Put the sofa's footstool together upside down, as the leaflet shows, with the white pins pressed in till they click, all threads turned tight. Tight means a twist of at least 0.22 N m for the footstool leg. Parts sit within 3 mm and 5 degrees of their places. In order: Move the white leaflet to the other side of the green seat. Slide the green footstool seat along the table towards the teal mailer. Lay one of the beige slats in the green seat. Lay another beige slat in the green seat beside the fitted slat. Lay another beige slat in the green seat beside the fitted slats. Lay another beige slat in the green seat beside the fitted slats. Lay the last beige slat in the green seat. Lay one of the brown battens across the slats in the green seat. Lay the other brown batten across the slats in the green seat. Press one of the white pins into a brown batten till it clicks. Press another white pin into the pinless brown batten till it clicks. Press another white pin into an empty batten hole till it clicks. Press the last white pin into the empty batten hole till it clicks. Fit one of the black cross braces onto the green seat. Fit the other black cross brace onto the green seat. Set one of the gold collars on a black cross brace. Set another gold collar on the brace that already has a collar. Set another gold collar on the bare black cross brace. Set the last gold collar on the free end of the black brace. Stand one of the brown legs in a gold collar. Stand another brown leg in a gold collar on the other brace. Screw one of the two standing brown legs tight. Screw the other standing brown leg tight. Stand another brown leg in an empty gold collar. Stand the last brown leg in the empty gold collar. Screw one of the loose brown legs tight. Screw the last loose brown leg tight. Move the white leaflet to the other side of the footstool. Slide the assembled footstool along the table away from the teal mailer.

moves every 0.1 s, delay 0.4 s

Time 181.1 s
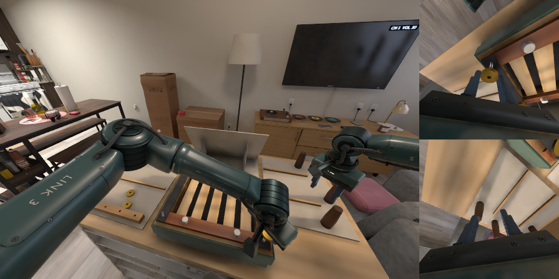C531 R601601329515599507449502586050e631532262 L547613303525595516447499585036e463538308

L492504497500500501500
L493506498
L497507499
L500508499
L500508500
L500505500
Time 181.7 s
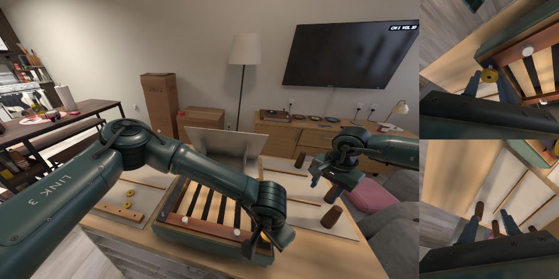C531 R601601329515599507449502586050e631532262 L545614303524596517447499585036e462538309

hold
hold
L501502500
L501505500500500500510
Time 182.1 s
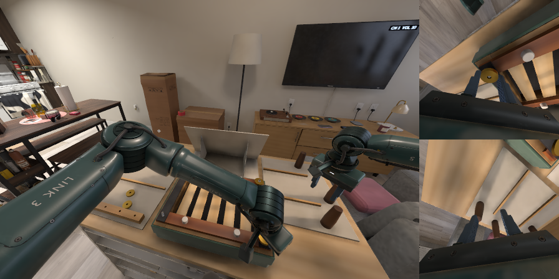C531 R601601329515599507449502586050e631532262 L545617302524596516447499585036e463540309

L500504500500500500509
L500502500
hold
hold
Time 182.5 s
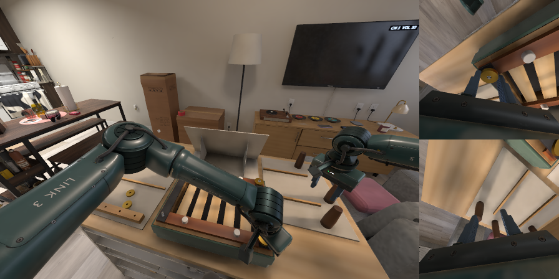C531 R601601329515599507449502586050e631532262 L545618302524596516447499585037e463540309

hold
L498486501
L493473503500499500506
L477475510500495500500
L460487518500491500500e463483503
L451496523500489500500e455487502
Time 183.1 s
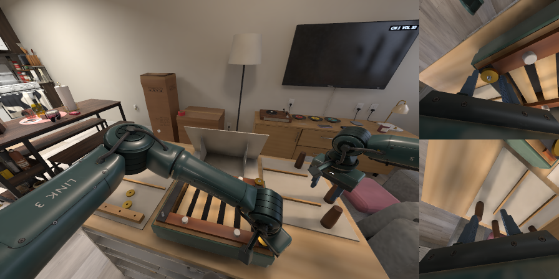C531 R601601329515599507449502586050e631532262 L545619302524596516447499585045e462540309

L448500523500489500500e451494500
L448503522500489500500
L448503522500488500500
L448503523500488500500
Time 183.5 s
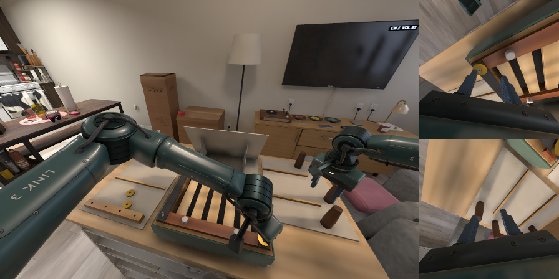C531 R601601329514599507449502586050e631532262 L536610306523596518441499581051e453534310

L448503523500489500500
L448503523500489501500
L448502523500488501500
L448502523500488500500
